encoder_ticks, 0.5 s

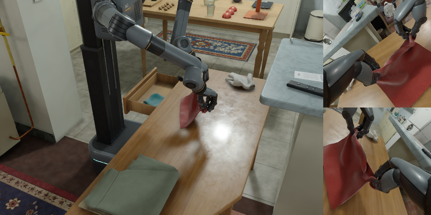R joints 82 66 -107 83 138 -30 -55, 617 -276 842, -2 -1 -100, 56 83 -2, 0, tips 19 43 121, 25 60 125, 6 58 125, -13 52 121. L joints 112 15 -126 100 59 -50 132, 537 -103 865, -2 0 -100, -100 -6 2, 1, tips 15 -42 121, 25 -60 125, 6 -60 125, -13 -52 121. Torso joints 662. Base. Camera 883 -1440 1657, -32 76 -57, 93 38 -1
2978,2804,836,2993,3623,1702,1426,0,19,43,121,25,60,125,6,58,125,-13,52,121,3317,2213,618,3190,2720,1482,3545,1,15,-42,121,25,-60,125,6,-60,125,-13,-52,121,662,0,0,2048

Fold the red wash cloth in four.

2884,2758,931,2930,3643,1746,1343,0,21,68,108,23,39,116,6,47,120,-13,52,121,3227,2200,589,3111,2614,1439,3550,0,21,-67,109,23,-39,116,6,-49,120,-13,-52,120,661,0,0,2048
